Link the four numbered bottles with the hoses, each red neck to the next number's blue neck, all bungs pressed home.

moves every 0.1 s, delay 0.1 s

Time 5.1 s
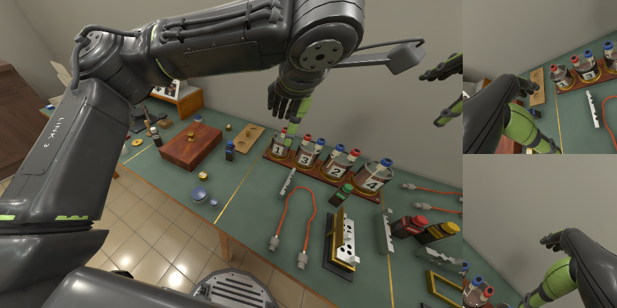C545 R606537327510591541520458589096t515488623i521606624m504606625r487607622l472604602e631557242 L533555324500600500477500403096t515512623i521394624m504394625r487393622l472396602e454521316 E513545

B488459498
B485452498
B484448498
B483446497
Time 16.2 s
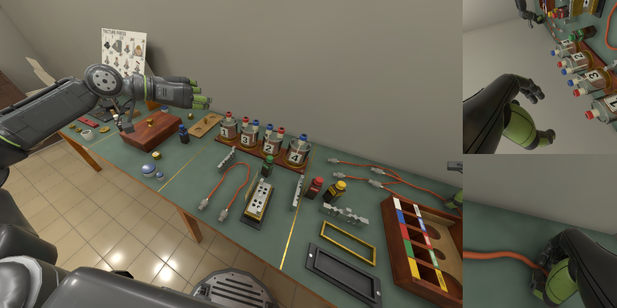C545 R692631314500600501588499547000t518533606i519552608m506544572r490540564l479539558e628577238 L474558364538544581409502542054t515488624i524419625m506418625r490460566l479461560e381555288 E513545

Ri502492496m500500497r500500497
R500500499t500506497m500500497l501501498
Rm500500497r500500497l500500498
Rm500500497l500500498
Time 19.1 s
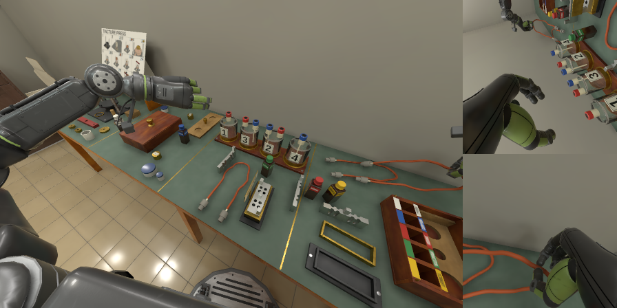C545 R665593323514598516579479558000t518534607i519552608m506545563r490543556l478542551e632567226 L474558364538544581409502542054t515488624i524419625m506418625r490460566l479461560e380554288 E513545

R467461509507493492500
R471459508507493492500
R474457506507493493500
R478454505507494493500
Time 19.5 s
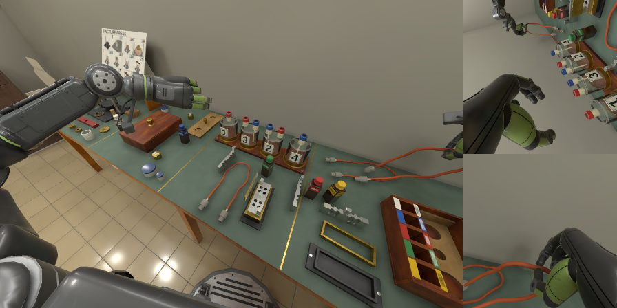C545 R652576328524593529568463563000t518534607i519551608m506545563r490543556l478542551e633565226 L474558364538544581409502542054t515488624i524419625m506418625r490460566l479461560e381555288 E513545

R482452504507494493500
R486451503506494494500
R489450501506494495500e500490510
R489450497506494495500
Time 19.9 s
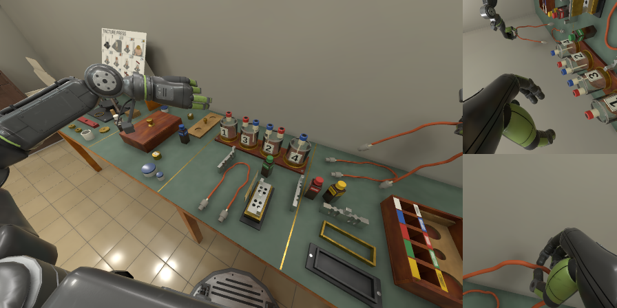C545 R644555331530586541558450564000t518534607i519551608m506545563r490543556l478542551e632564231 L474558364538544581409502542054t515488624i524419625m506418625r490460566l479461560e381555288 E513545

R488450492505493495500
R485456489505492496500
R482464487504492497500
R478473486503492497500
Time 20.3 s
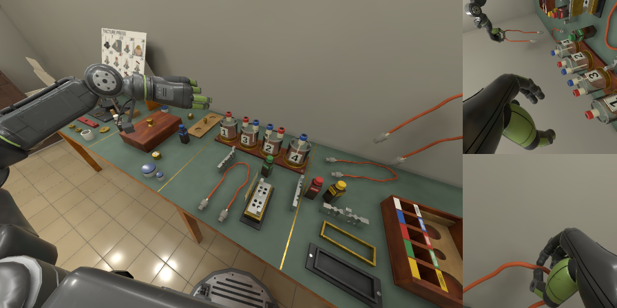C545 R639534329531581551547441565000t518534607i519551608m506545563r490543556l478542551e632559234 L474558364538544581409502542054t515488624i524419625m506418625r490460566l479461560e381554288 E513545

R473480486503492498500
R469488486502491499500
R465495486502490499500
R459498486501490499500
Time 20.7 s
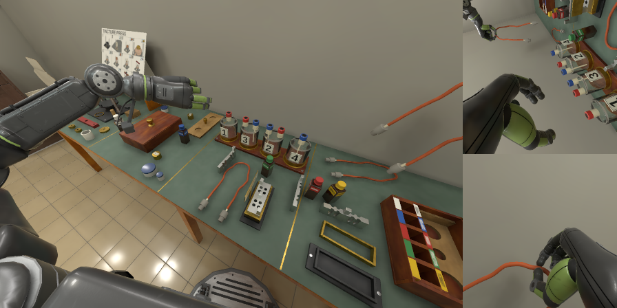C545 R627525324527577558537437568000t518534607i519551608m506545563r490543556l478542551e633557232 L474558364538544581409502542054t515488624i524419625m506418625r490460566l479461560e381555288 E513545

R454498488501490500500
R452497493501490500500
R450498497501490500500e497496519
R449498501501490500500e494496528
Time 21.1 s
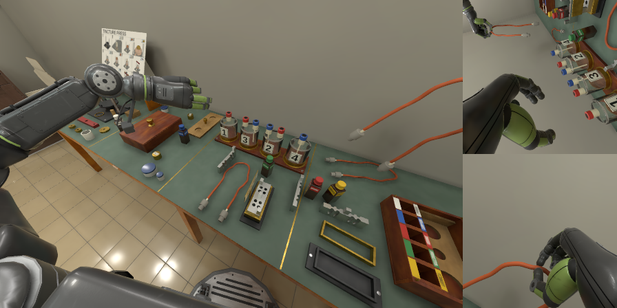C545 R607524320519576563525435571000t518534607i519551608m506545563r490543556l478542551e633557234 L474558364538544581409502542054t515488624i524419625m506418625r490460566l479461560e381555289 E513545

R450497504501491499500e491495536
R450497508501492499500
R450496510501493500500
R451496511501493500500
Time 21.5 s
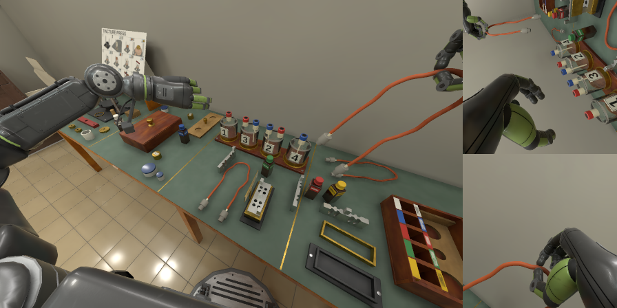C545 R584523322511575566514433573000t518534607i519551608m506545563r490543556l478542551e629554249 L474558364538544581409502542054t515488624i524419625m506418625r490460566l479461560e381554288 E513545

R451497512501493500500
R451497513501493500500
R451496515501493500500i501492495
R451496516501494500500
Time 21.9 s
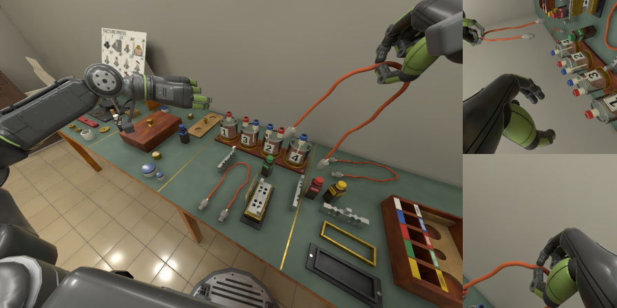C545 R562522327504574567507432573000t518534607i519551608m506545563r490543556l478542551e619550267 L474558364538544581409502541054t515488624i524419625m506418625r490460566l479461560e381554288 E513545

R452496516501495500500i500492495
R453496517501495500500e469490528
R453497517501494500500e469490524
R453497518501494500500
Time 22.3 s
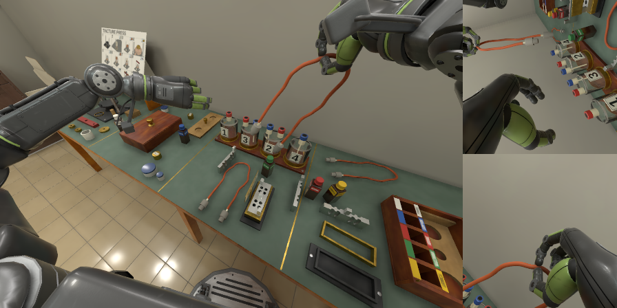C545 R541521335498573568500432573000t518534607i521551608m506545563r490543556l478542551e605546281 L474558364538544581409502542054t515488624i524419625m506418625r490460566l479461560e381554288 E513545

R454496519502495500500
R455496519502495500500
R454496520501495500500
R454496520501495500500e464493514
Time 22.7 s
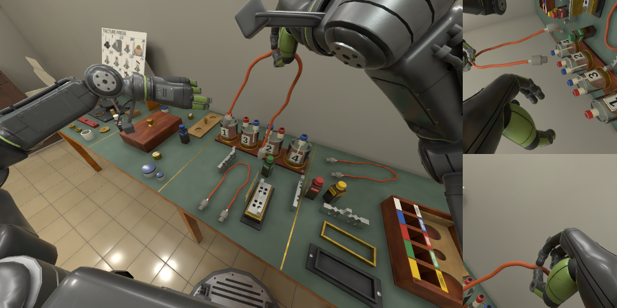C545 R519520344493572569494431572000t518534608i520551608m506545563r490543556l478542551e590543291 L474558364538544581409502541054t515488624i524419625m506418625r490460566l479461560e381554288 E513545

R455496520501495501500e465492511
R459497519501496501500
R464497517501496500500
R469496514501497500500
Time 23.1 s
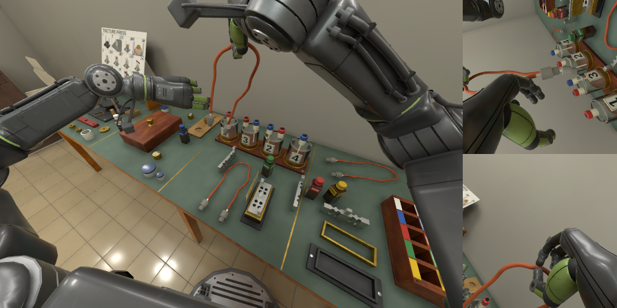C545 R499519354489572568489431571000t518534608i520551608m506545563r490543556l478542551e574539296 L474558364538544581409502542054t515488624i524419625m506418625r490460566l479461560e381554288 E513545

R473497512501497501500e478490502 Lm501500500
R477497510e485486499
R482497508501498500500e490483497
R487498506501498500500e492486497 Lm500500501
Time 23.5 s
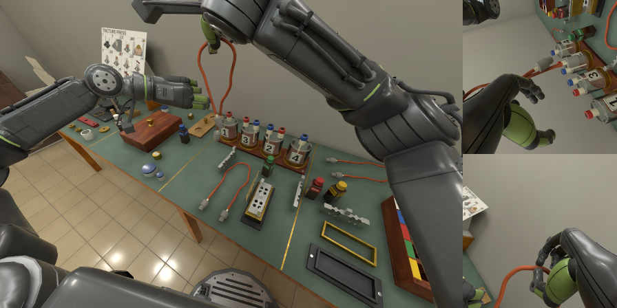C545 R486519360486572568486430570000t518533608i520551608m506545563r490543556l478542551e565535297 L474558364538544581409502542054t515488624i524419625m507419625r490460566l479461560e381554288 E513545

R492498504e494491498
R496498501
hold
hold
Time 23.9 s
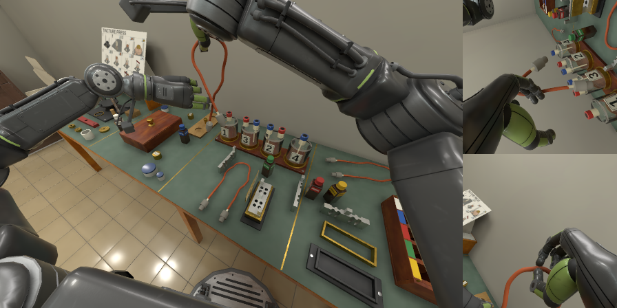C545 R481518362485571568484430570000t517533608i520551608m506545563r490543556l478542551e563531296 L474558364538544581409502542054t515488624i524419625m506419626r490460566l479461560e381554288 E513545

hold
Rt501508495 Lm500500499
Ri501491495
R503499497
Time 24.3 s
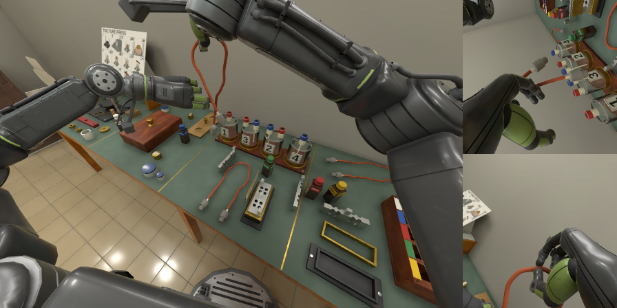C545 R481518362485571569484430570000t517533608i520551608m506545563r490543556l478542551e563531296 L474558364538544581409502542054t515488624i524419625m506419626r490460566l479461560e381554288 E513545

hold
R502498498 Lm500499500
hold
hold
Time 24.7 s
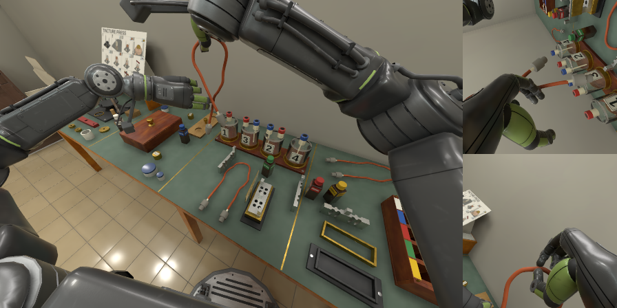C545 R482518362485571569484430570000t517533608i519551609m507545563r490543556l478542551e563531296 L474558364538544581409502542054t515488624i524419625m506419625r490460566l479461560e381554288 E513545

hold
hold
hold
hold
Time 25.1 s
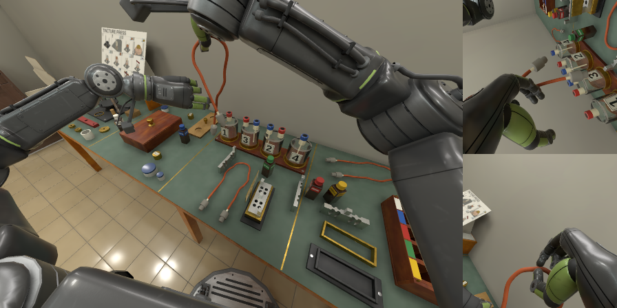C545 R482518362485571569484430570000t517533608i519551609m507545563r490543556l478542551e563531296 L474558364538544581409502542054t515488624i524419625m506419625r490460566l479461560e381554288 E513545

Lm500499501
hold
hold
hold
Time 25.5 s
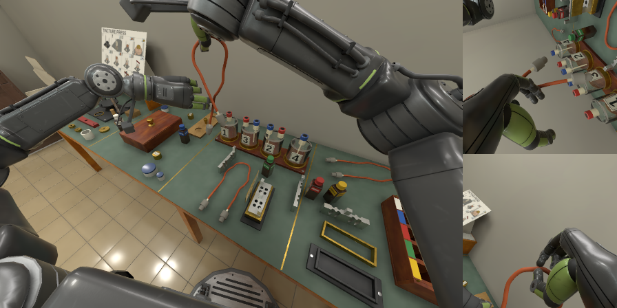C545 R482518362485571569484430570000t517533608i519551609m507545563r490543556l478542551e563531296 L474558364538544581409502542054t515488624i524419625m506418626r490460566l479461560e381554288 E513545

hold
hold
Lm500500499
hold
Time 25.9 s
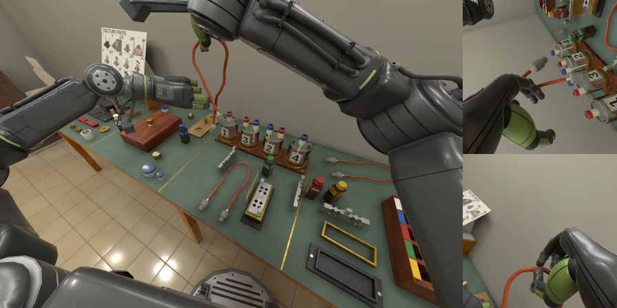C545 R482518362485571569484430570000t517533608i519551609m507545563r490543556l478542551e563531296 L474558364538544581409502542054t515488624i524419625m506418626r490460566l479461560e381554288 E513545

hold
hold
hold
hold
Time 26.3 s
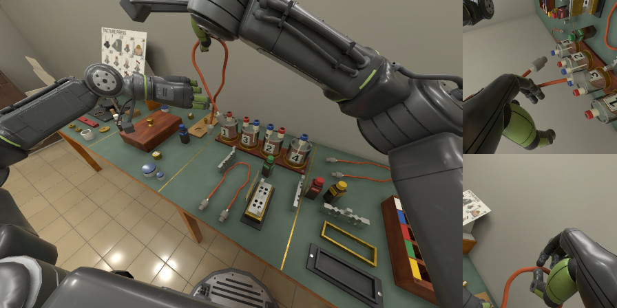C545 R482518362485571569484430570000t517533608i519551609m507545563r490543556l478542551e563531296 L474558364538544581409502542054t515488624i524419625m506419625r490460566l479461560e381554288 E513545

hold
hold
hold
hold
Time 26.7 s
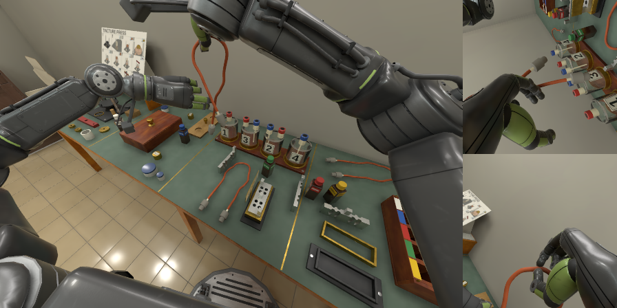C545 R482518362485571569484430570000t517533608i519551609m507545563r490543556l478542551e563531296 L474558364538544581409502542054t515488624i524419625m506418625r490460566l479461560e381554288 E513545

hold
hold
Lm500500501
hold
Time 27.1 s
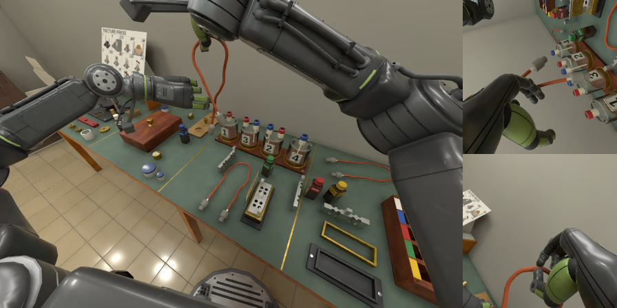C545 R482518362485571569484430570000t517533608i519551609m507545563r490543556l478542551e563531296 L474558364538544581409502542054t515488624i524419625m506418625r490460566l479461560e381554288 E513545

hold
hold
hold
Lm500500499
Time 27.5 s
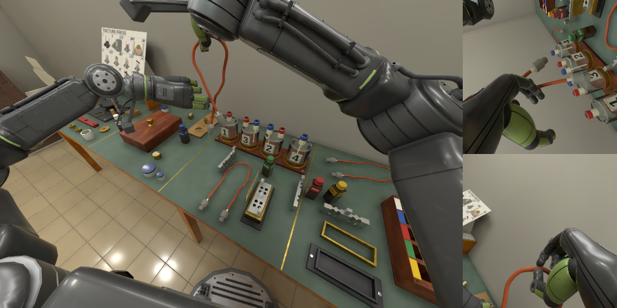C545 R482518362485571569484430570000t517533608i519551609m507545563r490543556l478542551e563531296 L474558364538544581409502542054t515488624i524419625m506419626r490460566l479461560e381554288 E513545

hold
hold
B500500495
B500500481
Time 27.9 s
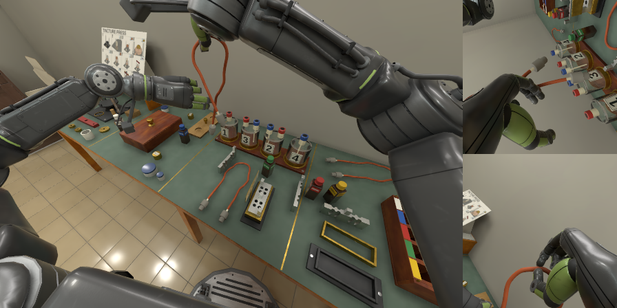C545 R482518362485571569484430570000t517533608i519551609m507545563r490543556l478542551e563531296 L474558364538544581409502542054t515488624i524419625m506419625r490460566l479461560e381554288 E513545

B500501463
B500502449
R502499499 Lm500499500 B500502440
B500502437
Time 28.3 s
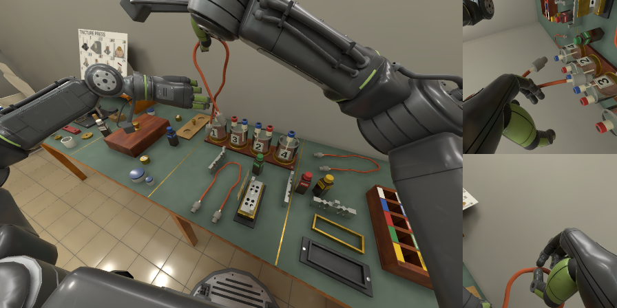C545 R482518362485571569484430570000t517533608i519551609m507545563r490543556l478542551e563531296 L474558364538544581409502542054t515488624i524419625m506419625r490460566l479461560e382554288 E513545

B500501441
B500501451
B500501465
Lm500499501 B500501483
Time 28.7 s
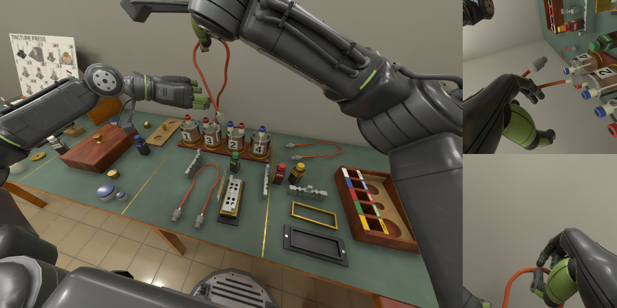C545 R482518362485571569484430570000t517533608i519551609m507545563r490543556l478542551e563531296 L474558364538544581409502542054t515488624i524419625m506419625r490460566l479461560e381554288 E513545

hold
hold
hold
hold
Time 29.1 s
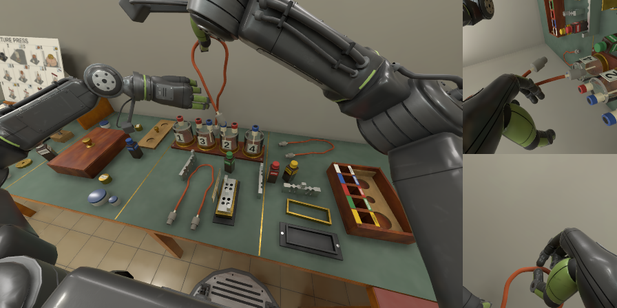C545 R482518362485571569484430570000t517533608i519551609m507545563r490543556l478542551e563531296 L474558364538544581409502542054t515488624i524419625m506418626r490460566l479461560e381554288 E513545

hold
Lm500500499
hold
Lm500500499
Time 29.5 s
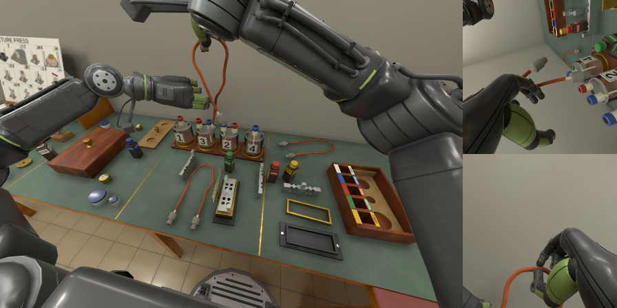C545 R482518362485571569484430570000t517533608i519551609m507545563r490543556l478542551e563531296 L474558364538544581409502542054t515488624i524419625m506418626r490460566l479461560e381554288 E513545

hold
hold
hold
hold
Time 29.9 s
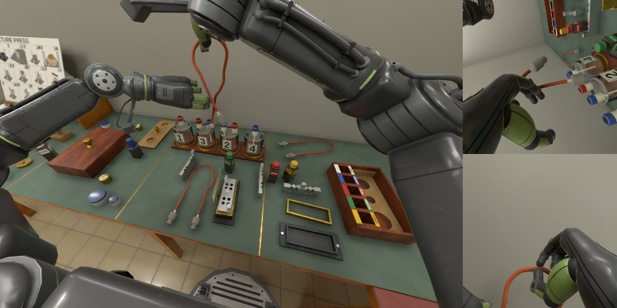C545 R482518362485571569484430570000t517533608i519551609m507545563r490543556l478542551e563531296 L474558364538544581409502542054t515488624i524419625m506419625r490460566l479461560e381554288 E513545

hold
Lm500500501
hold
hold
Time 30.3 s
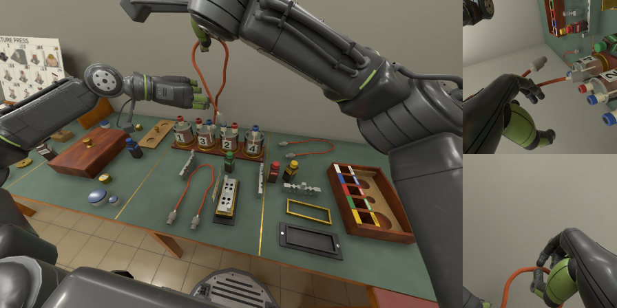C545 R482518362485571569484430570000t517533608i519551609m507545563r490543556l478542551e563531296 L474558364538544581409502542054t515488624i524419625m506419625r490460566l479461560e381554288 E513545

hold
hold
hold
hold
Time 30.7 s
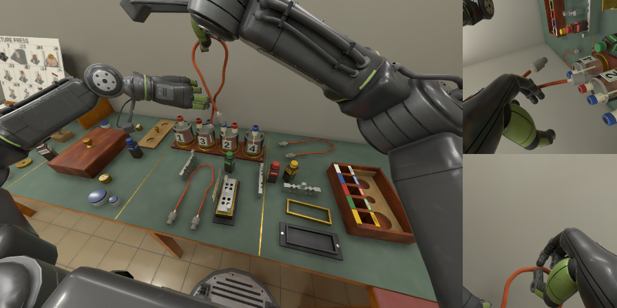C545 R482518362485571569484430570000t517533608i519551609m507545563r490543556l478542551e563531296 L474558364538544581409502542054t515488624i524419625m506419626r490460566l479461560e381554288 E513545

hold
Lm500500499
hold
hold
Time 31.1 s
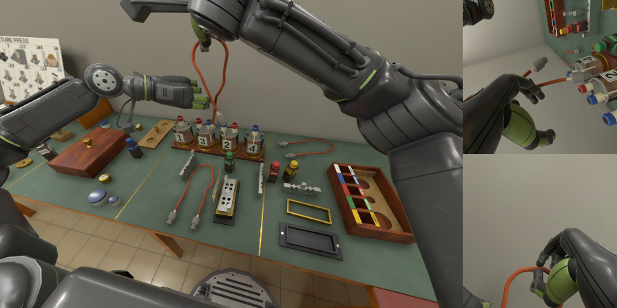C545 R482518362485571569484430570000t517533608i519551609m507545563r490543556l478542551e563531296 L474558364538544581409502542054t515488624i524419625m506419626r490460566l479461560e381554288 E513545

hold
Lm500499500
hold
hold
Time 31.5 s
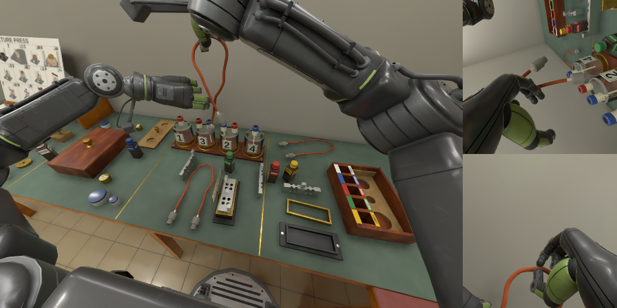C545 R482518362485571569484430570000t517533608i519551609m507545563r490543556l478542551e563531296 L474558364538544581409502542054t515488624i524419625m506419625r490460566l479461560e381554288 E513545

hold
hold
Lm500499501
hold
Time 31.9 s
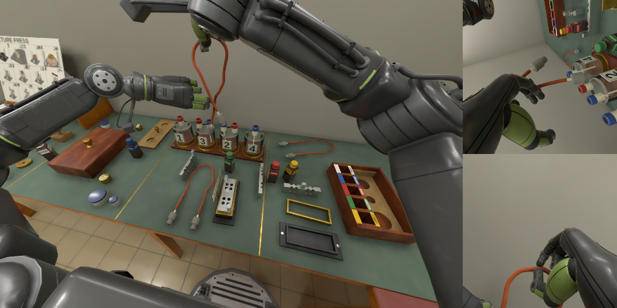C545 R482518362485571569484430570000t517533608i519551609m507545563r490543556l478542551e563531296 L474558364538544581409502542054t515488624i524419625m506419625r490460566l479461560e381554288 E513545

hold
hold
hold
hold
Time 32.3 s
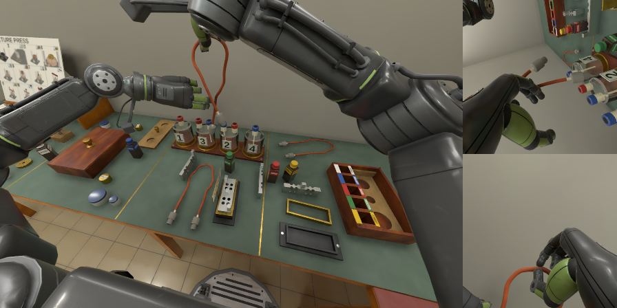C545 R482518362485571569484430570000t517533608i519551609m507545563r490543556l478542551e563531296 L474558364538544581409502542054t515488624i524419625m506418626r490460566l479461560e381554288 E513545

hold
Lm500500499
R500499497
R500498494500501500500e499496499 Lm500500499
